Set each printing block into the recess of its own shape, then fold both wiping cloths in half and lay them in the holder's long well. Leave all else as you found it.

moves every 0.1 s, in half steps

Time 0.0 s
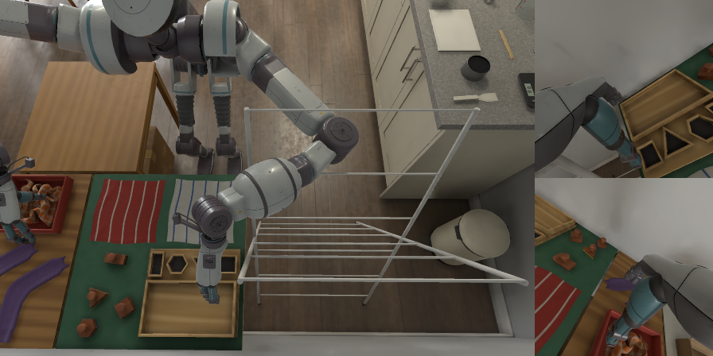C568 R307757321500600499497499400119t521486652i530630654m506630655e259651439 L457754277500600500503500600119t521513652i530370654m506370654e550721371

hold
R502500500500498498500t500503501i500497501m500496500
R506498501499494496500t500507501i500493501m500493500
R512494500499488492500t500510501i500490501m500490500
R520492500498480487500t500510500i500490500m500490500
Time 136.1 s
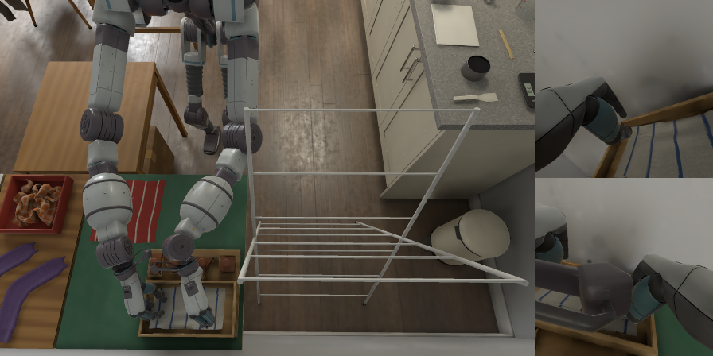C568 R407791254543589482492484402007t522538653i523579655m509554593e353745399 L449782246529585456466552579008t522462653i523422655m509445593e475760396

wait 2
R500508498
R500504500t499498501
R501504504
R500504512
R501504518t499497501
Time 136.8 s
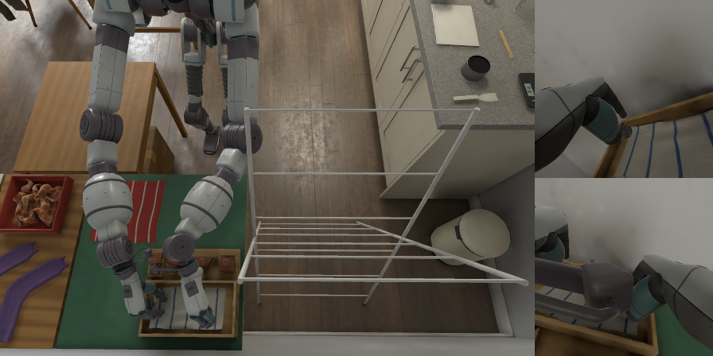C568 R407791254543589482492484402007t522539653i523579655m509554593e352747400 L450783246529585456466552579008t522462653i523422655m509445593e475760396

R500504522
R500504522
R499504518t498496500
R500496512
R499484504502500500500
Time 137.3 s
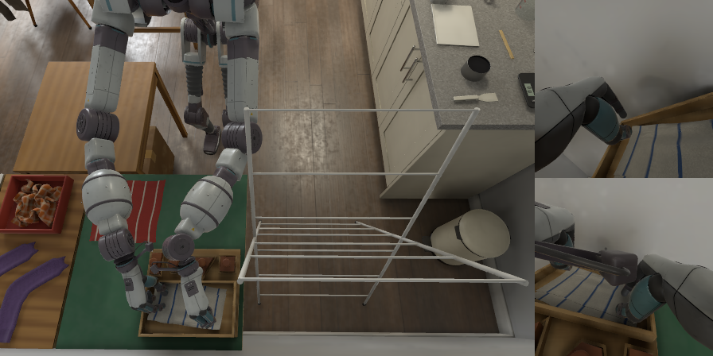C568 R407791259543589482492484402009t521537653i523579655m509554593e346751403 L449783246529585456466552579008t522462653i523422655m509445593e475760396

R499462494e494476491
R500444488t500501500
R500458490t501502500
hold
hold
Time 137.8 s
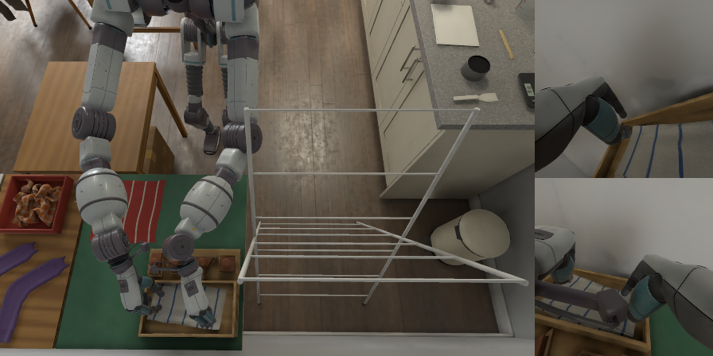C568 R407782258542589483492485402009t521537653i523579655m509554593e346746400 L449782246529585456466552579008t522462653i523422655m509445593e475760396

hold
R489494502496502499500t501498500i500502500 L493496507t500502500i500498500
R477486504492504499500t500495500i499505500 L485488518t500505500i499494500
R455476510487508496500t500492500i499509500 L472478533t500508500i499492500
R438466515481512492500t500490500i499510500 L459468547t500510500i499490500
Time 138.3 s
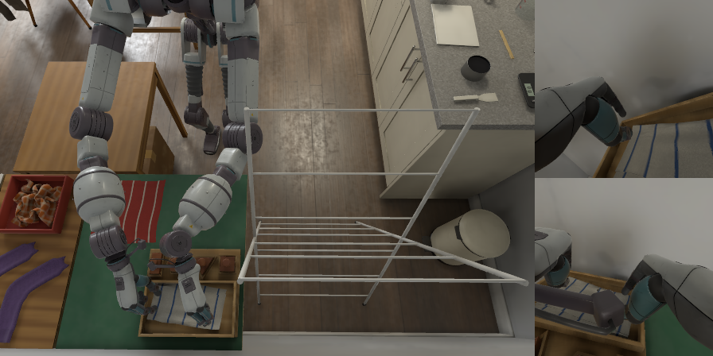C568 R403780258543587477489480403016t521533653i523584655m509554593e340748403 L447780249528585456466552579016t521467653i523416655m509445593e475762397

R419458522475514491500t500492500i499508500 L446464563t500508500i499492500
R407456530475514491500e410544561 L434460571
R402464545481512492500e405538564 L423468575
R406474558489506496500e407528566 L417476576
R412486569e406520568 L415488578
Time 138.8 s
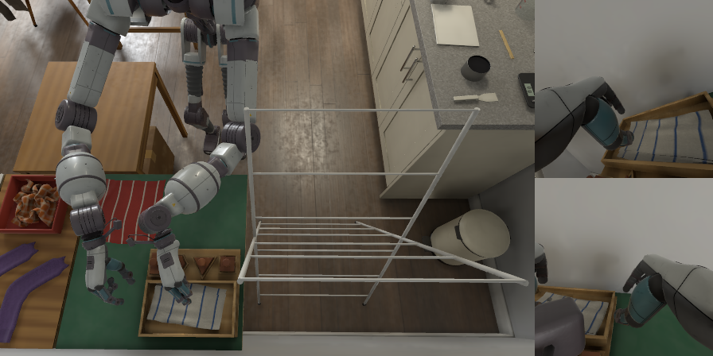C568 R381770267544579458477464409027t521525653i522591655m509554593e318758418 L430772267528585456466552579027t521475653i522409655m509445593e472770403

R418492579500500502500e408510571 L418492581502502500500
R427500588503498507500 L427502588504506501500
R436502594504498509500 L436504596504510503500e497542536
R447508600508496512500 L447510602506514503500e511550541
R455510602510496514500 L455512604506516503500e516550544
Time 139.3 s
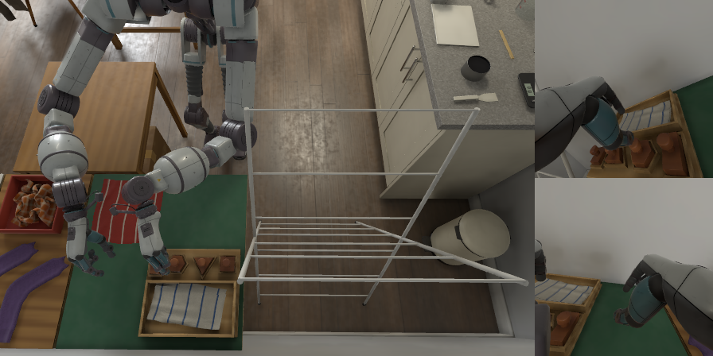C568 R363770289539582459480464409027t521525653i522591655m509554593e296760436 L412771290524586455471550581027t521475653i522409655m509445593e469781411

R460514605511496516500 L459518604509518504500e514548547
R460518605513496517500 L460520605511518504500e510544547
R463522603515496517500 L463524603517516505500e504540543
R465526603519494516500 L463528601521516506500e499534538
R467530602522494514500 L466530599525516507500e494530535
